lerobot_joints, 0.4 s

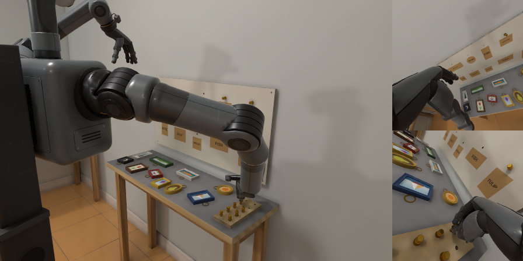R joints 35 75 -81 81 3 8 74, 566 -378 52, 11 4 -99, 88 46 12, 1, tips 17 40 123, 25 58 124, 6 56 125, -13 40 58. L joints 85 77 -39 103 -96 99 -136, 504 168 584, 0 0 -100, -100 0 0, 96, tips 17 13 122, 29 -106 123, 6 -107 125, -18 -107 121. Torso joints 687. Base. Camera -380 -667 596, 85 46 -26, 48 -88 2
{"right_j1.pos": 35.3, "right_j2.pos": 75.4, "right_j3.pos": -81.4, "right_j4.pos": 81.2, "right_j5.pos": 2.6, "right_j6.pos": 8.1, "right_j7.pos": 73.9, "right_grip.pos": 1, "right_thumb_x.pos": 16.6, "right_thumb_y.pos": 39.7, "right_thumb_z.pos": 122.7, "right_index_x.pos": 24.5, "right_index_y.pos": 58.0, "right_index_z.pos": 124.1, "right_middle_x.pos": 5.6, "right_middle_y.pos": 56.3, "right_middle_z.pos": 124.5, "right_ring_x.pos": -13.3, "right_ring_y.pos": 40.5, "right_ring_z.pos": 58.2, "left_j1.pos": 85.3, "left_j2.pos": 77.1, "left_j3.pos": -38.8, "left_j4.pos": 103.0, "left_j5.pos": -95.6, "left_j6.pos": 98.5, "left_j7.pos": -135.6, "left_grip.pos": 100, "left_thumb_x.pos": 16.9, "left_thumb_y.pos": 12.7, "left_thumb_z.pos": 122.0, "left_index_x.pos": 29.1, "left_index_y.pos": -106.0, "left_index_z.pos": 123.5, "left_middle_x.pos": 5.6, "left_middle_y.pos": -106.9, "left_middle_z.pos": 124.6, "left_ring_x.pos": -18.0, "left_ring_y.pos": -107.0, "left_ring_z.pos": 121.0, "t1.pos": 687.3, "forward.pos": 0.0, "left.pos": 0.0, "turn_left.pos": 0.0}

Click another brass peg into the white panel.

{"right_j1.pos": 27.5, "right_j2.pos": 79.8, "right_j3.pos": -69.1, "right_j4.pos": 90.4, "right_j5.pos": 0.3, "right_j6.pos": 4.0, "right_j7.pos": 69.2, "right_grip.pos": 0, "right_thumb_x.pos": 20.7, "right_thumb_y.pos": 68.0, "right_thumb_z.pos": 109.1, "right_index_x.pos": 23.5, "right_index_y.pos": 42.5, "right_index_z.pos": 117.3, "right_middle_x.pos": 5.6, "right_middle_y.pos": 40.4, "right_middle_z.pos": 116.3, "right_ring_x.pos": -13.4, "right_ring_y.pos": 43.2, "right_ring_z.pos": 56.1, "left_j1.pos": 85.4, "left_j2.pos": 77.1, "left_j3.pos": -38.8, "left_j4.pos": 103.1, "left_j5.pos": -95.6, "left_j6.pos": 98.6, "left_j7.pos": -135.5, "left_grip.pos": 100, "left_thumb_x.pos": 16.9, "left_thumb_y.pos": 12.7, "left_thumb_z.pos": 122.0, "left_index_x.pos": 29.1, "left_index_y.pos": -106.0, "left_index_z.pos": 123.5, "left_middle_x.pos": 5.6, "left_middle_y.pos": -106.9, "left_middle_z.pos": 124.6, "left_ring_x.pos": -18.0, "left_ring_y.pos": -107.0, "left_ring_z.pos": 121.0, "t1.pos": 687.2, "forward.pos": -0.1, "left.pos": 0.0, "turn_left.pos": 0.0}
